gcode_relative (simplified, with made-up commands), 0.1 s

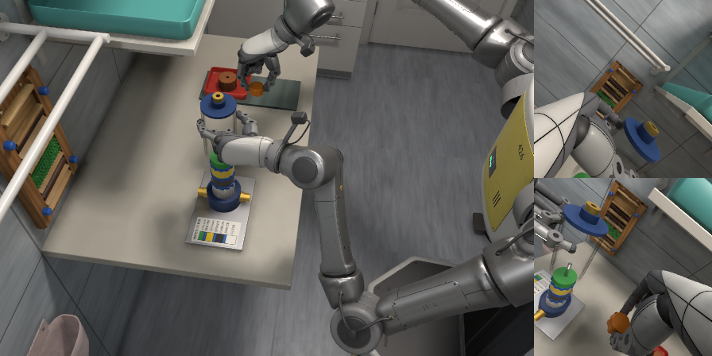R 685 -109 267, 0 0 -100, 98 17 0, 15, tips 15 29 134, 16 72 135, 7 48 68, -11 46 60. L 724 56 309, 56 -80 -20, -82 -57 0, 45, tips 12 -9 134, 17 -91 136, 7 -49 67, -11 -47 60. Camera 500 747 1033, 11 -61 -79, -98 -21 3

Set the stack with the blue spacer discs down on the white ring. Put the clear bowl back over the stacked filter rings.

T1 G91 G1 X0.0 Y0.0 Z0.0 A0.0 B0.0 C0.0 S0.3
T2 G91 G1 X0.4 Y0.4 Z-1.4 A0.0 B0.0 C0.0 S29.1
